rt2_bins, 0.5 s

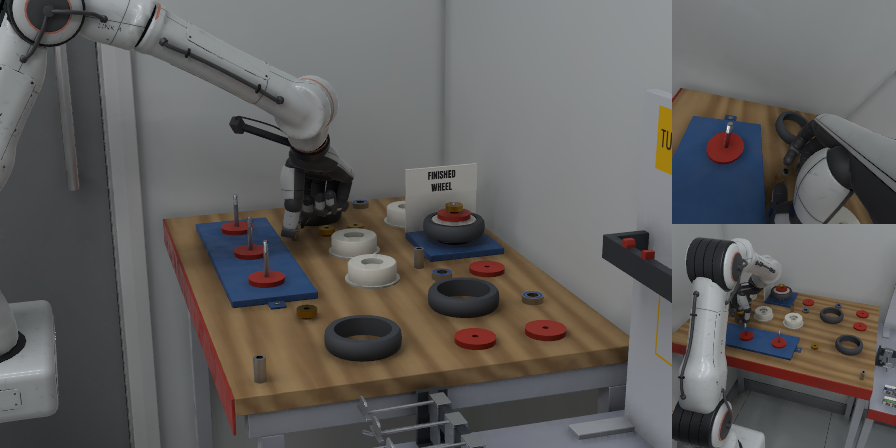R 610 176 13, -14 8 -99, 50 87 0, 18, tips 24 38 155, 24 93 157, 8 62 105, -14 58 94, -30 56 84. Base. Camera 220 -1579 590, 24 92 -30, 97 -26 -2

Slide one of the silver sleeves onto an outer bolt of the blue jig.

0 128 128 127 128 128 128 235 128 131 127 129 123 126 129 128 125 128 128 125 128 128 125 128 128 128
